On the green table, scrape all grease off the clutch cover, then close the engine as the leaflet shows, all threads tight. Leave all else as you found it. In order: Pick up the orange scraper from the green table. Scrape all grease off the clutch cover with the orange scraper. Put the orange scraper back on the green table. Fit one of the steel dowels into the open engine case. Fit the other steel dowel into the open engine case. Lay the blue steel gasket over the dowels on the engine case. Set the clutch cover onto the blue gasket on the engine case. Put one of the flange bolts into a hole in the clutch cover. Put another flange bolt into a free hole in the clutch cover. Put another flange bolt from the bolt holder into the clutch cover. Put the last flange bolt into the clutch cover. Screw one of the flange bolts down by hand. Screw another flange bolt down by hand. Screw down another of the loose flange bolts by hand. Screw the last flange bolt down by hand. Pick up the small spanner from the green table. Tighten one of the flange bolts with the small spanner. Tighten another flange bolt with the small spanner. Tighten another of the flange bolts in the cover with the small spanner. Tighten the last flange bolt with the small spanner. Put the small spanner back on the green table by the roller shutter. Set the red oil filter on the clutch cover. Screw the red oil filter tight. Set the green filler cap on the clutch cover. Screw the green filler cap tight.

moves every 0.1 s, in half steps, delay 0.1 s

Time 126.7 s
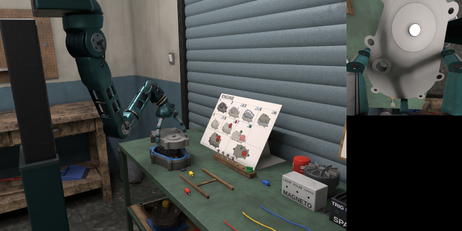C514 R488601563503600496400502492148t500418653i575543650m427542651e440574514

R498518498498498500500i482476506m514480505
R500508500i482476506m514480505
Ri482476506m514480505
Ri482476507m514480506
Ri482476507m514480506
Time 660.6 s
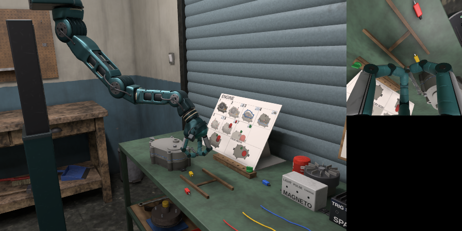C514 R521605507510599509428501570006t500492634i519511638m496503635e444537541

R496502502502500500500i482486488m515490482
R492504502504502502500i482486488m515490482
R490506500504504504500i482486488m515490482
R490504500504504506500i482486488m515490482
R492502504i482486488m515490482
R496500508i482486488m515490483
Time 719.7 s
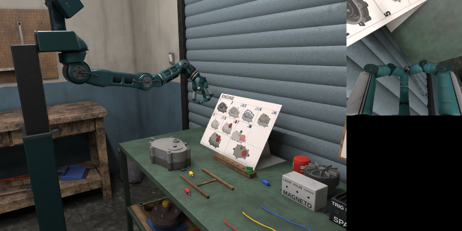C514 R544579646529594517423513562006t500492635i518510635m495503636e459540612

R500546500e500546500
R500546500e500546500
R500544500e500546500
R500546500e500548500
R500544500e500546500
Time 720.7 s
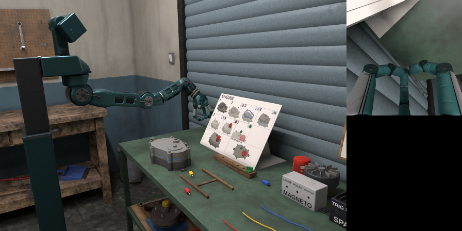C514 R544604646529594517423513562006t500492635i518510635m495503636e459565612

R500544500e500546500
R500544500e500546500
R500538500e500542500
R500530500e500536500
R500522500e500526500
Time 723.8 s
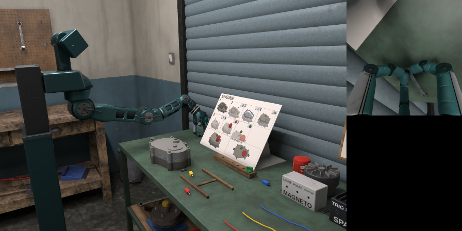C514 R543628646529594517423513562006t500492635i518510635m495503636e458587611

R502502500t500501499i497498499m502499498
Rt500499500i500500501m499500500
Rt500498500i501500500m499501500
Rt500498500i501501500m498501500
Rt500497499i502501499m498501499
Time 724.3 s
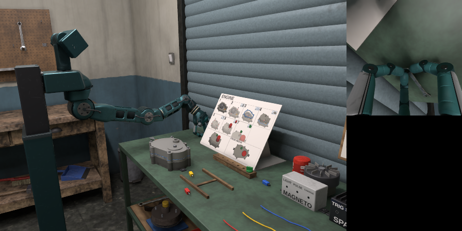C514 R543628646529594517423513562010t500490635i519511636m493504637e458586611

Rt500491500i507504499m491505499
Rt500486501i513508504m484509499
Rt500486502i516509508m484509500
Ri516509509
Ri513508507m495503501
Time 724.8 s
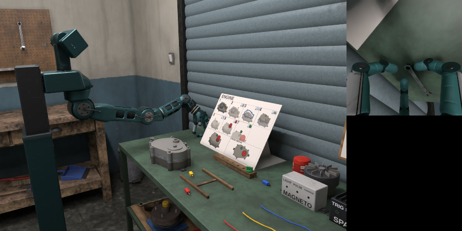C514 R544627646530594518423513562039t500474636i528516639m478512636e458586611

Ri513507506
R498512500t500499500i513507505
Ri513507505
hold
R496516498i513507505
R496516498
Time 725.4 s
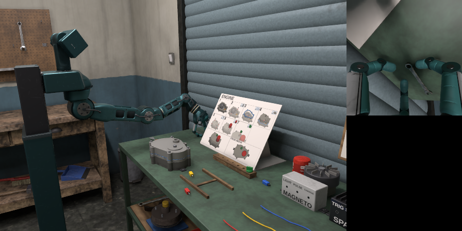C514 R544626646530594518423513562045t500472636i531518642m476514636e458585611

R498514498i513508505
R498508500
R498504500
R496494498
R492480496
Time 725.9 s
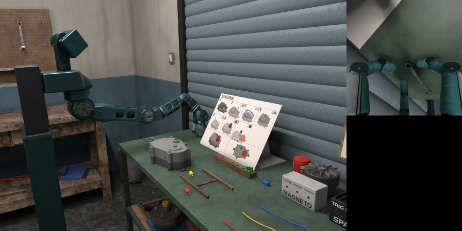C514 R543625646529594517423513562047t500472636i534519644m476514636e458585611

R482466491i507504501
R465452482498500502500i496498497
R447446473494500508500i489493494
R434446465495500512500i487493492
R430450461493500512500t500500501i490494492
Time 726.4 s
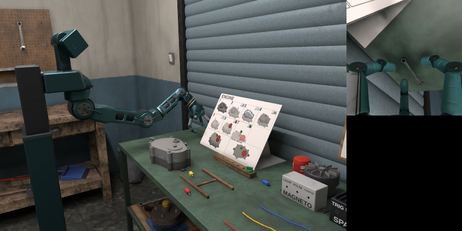C514 R536615642527595516422512562050t500472636i538522644m476514636e457591611

R428452461493500514500i493496495
R430454463493500514500t500500501i495497498
R440460469493500512500t500500499i496498499
R455470476494500510500
R477484487
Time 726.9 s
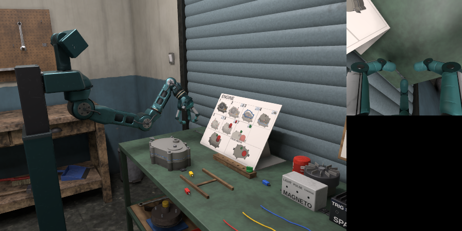C514 R517603632517598511422507562041t500471637i526515637m476514636e455594611

hold
hold
hold
hold
hold
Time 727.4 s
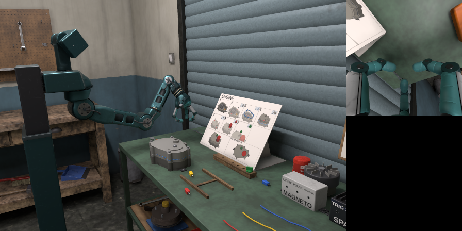C514 R514601631515598510421506562040t500472636i525514636m476514636e455594611

R500498502
hold
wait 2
R504484500498492498500
R510468498498484498500
R516454495496476498500
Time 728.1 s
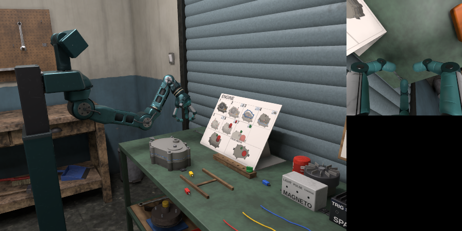C514 R515598631515598509419507558040t500472636i525514636m476514636e456591611

R520446495496472496500
R520442495496472496500
R520442495494472496500
R520442495494472496500
R520442495496472496500
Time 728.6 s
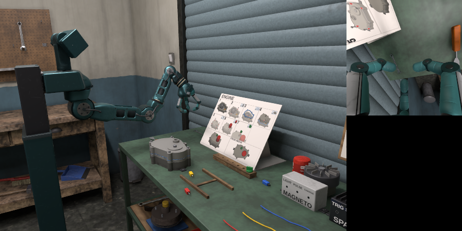C514 R520584630515599508407511535040t500472636i525514636m476514636e461580610

R518450495496476496500
R514460497498480498500
R508478500
R502492500500496498500
hold
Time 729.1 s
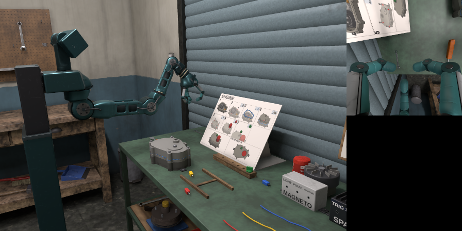C514 R524574629515599508403513519040t500472636i525514636m476514636e463572608

hold
hold
Rt500494506i505503506m494503506
Rt500479514i520511515m480512515
Rt500460516i532519516m467519516
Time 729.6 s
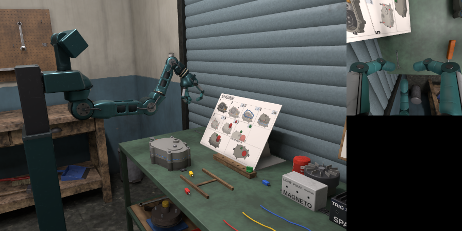C514 R524574629516598508403514519047t500468640i528516640m472516640e463573608

Rt500454510i537522510m462522510
hold
Rt500482498i518510498m483510498
Ri508505498
hold
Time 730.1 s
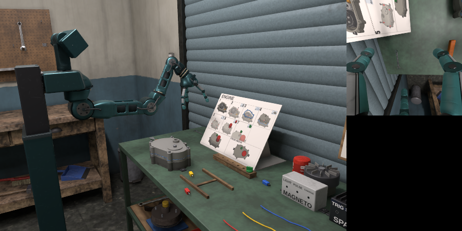C514 R524574629516598508403514519147t500417653i570541653m430541653e463573608

hold
hold
R502496498500500502500t500509500i496498500m504498500
R502494498t500514500i491495500m509495500
Rt500512500i489494500m511494500
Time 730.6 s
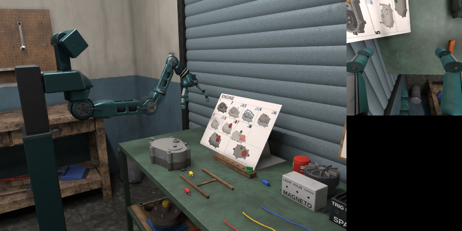C514 R524573629515599508403513519144t500421652i570540652m430540652e463572608

Rt500508500i490494500m510494500
Rt500505500i490494500m510494500
Rt500504500i489494500m510494500
Rt500505500i489494500m510494500
Rt500507500i496497500m504498500
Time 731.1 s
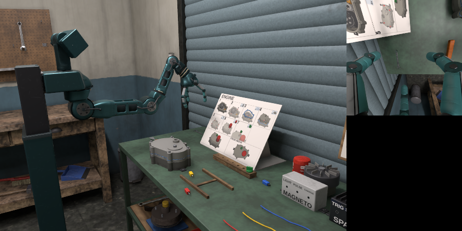C514 R524573629515599508403513519110t500433652i553531652m446531652e464572608

Rt500508500i496498500m504498500 B500500499
Rt500508500 B499500495
Rt500501501i491495500m509495500 B498500488
R500500500500502500500t500497500i499499500m501499500 B497500480
R500498498t500502500 B497500473
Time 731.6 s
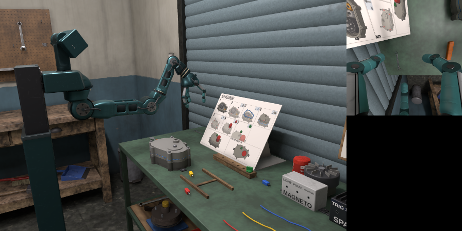C514 R525573625515599508403513521092t500442653i545526652m454526652e464572606

B496500466
R502500496 B494500460
B493500454
B493500448
B492500442
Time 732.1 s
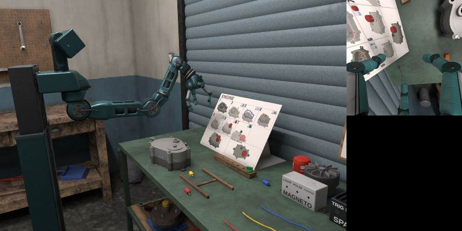C514 R531573601516599505407513535093t500444653i547527652m452528652e467571593

B491501437
B490501432
B490501428
R498498498 B490501425
B489501422
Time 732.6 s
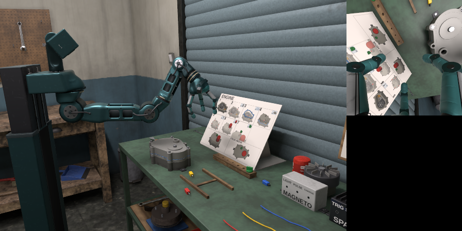C514 R532573558517599501419513557093t500444653i547527652m452528652e468571567

B488501419
R500500500 B488501417
B488501416
B488501415
B488501415
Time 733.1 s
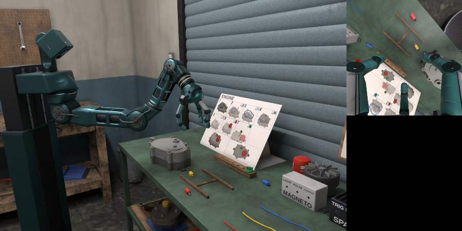C514 R516573502516599495443513581093t500444653i547527652m452528652e458571529

B489501415
B489501417
B488501418
B488501421
B489501424
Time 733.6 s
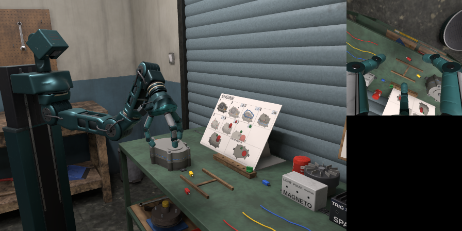C514 R490573462514599491468513594093t500444653i547527652m452528652e444571506

B490501428
B491501432
B491501436
B492501440
B493501447
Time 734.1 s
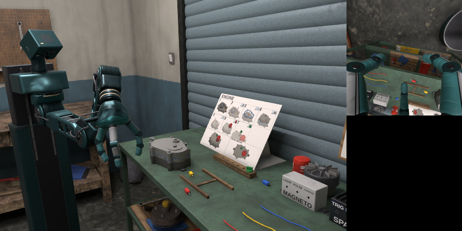C514 R456573433512599488493513599094t500444653i547527652m452528652e422571487

B493501453
R502500502 B494501459
B495501465
R502500502 B496501471
B497501478
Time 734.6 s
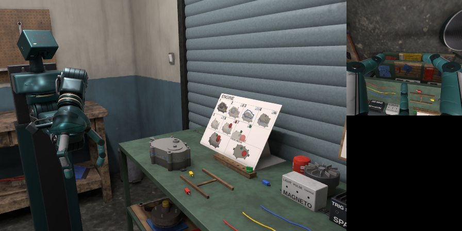C514 R432573420510599486509513599094t500444653i547527652m452528652e406571478

R502500500 B498501486
R504500500 B499501493
B502501498
B508501500
B515501499
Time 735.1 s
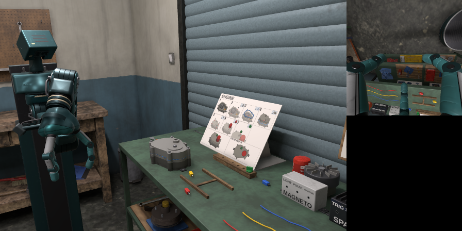C514 R427573417509599485512513598094t500444653i547527652m452528652e402571476

B522501497
B528500496
B535500495
B542500495
B548500495
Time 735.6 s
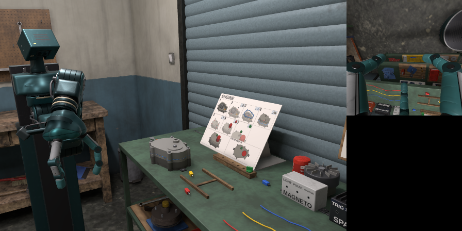C514 R436573405509598485512514598094t500444653i547527652m452528652e409571466

B553500495
B558499496
B561499496
B565499497
R500500500 B568499499
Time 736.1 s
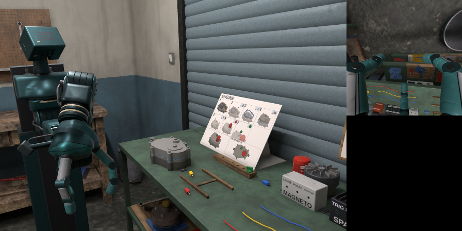C514 R451573379509599485512513598094t500444653i547527652m452528652e424571440

B571499499
B572499500
B573499500
B573499501
B572500501
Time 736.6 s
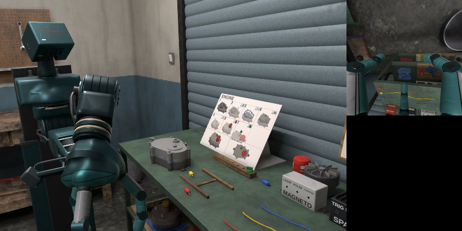C514 R470573345509599485513513598094t500444653i547527652m452528652e444571408

B570500502
B568500501
B565500500
B562500500
B557500500
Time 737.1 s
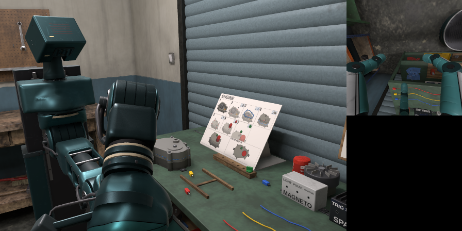C514 R490573314509599486513513598094t500444653i547527652m452528652e463571376

B552500500
B547500500
B541500500
B535500500
B528500500
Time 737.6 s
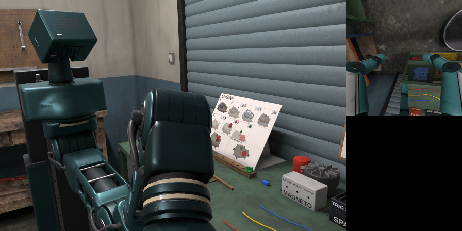C514 R503573292509599486513513598094t500444653i547527652m452528652e478571352

B521500500
B514500500
B507500501
B502500503
B500500509
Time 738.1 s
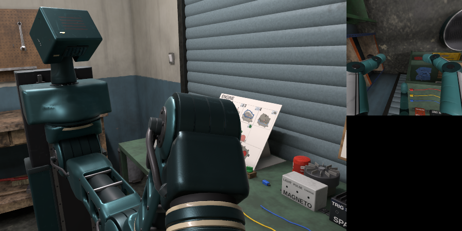C514 R508573284509599486513513598094t500444653i547527652m452528652e483571344

B500500516
B501500524
R504502500 B501500530
B502500537
B502500543
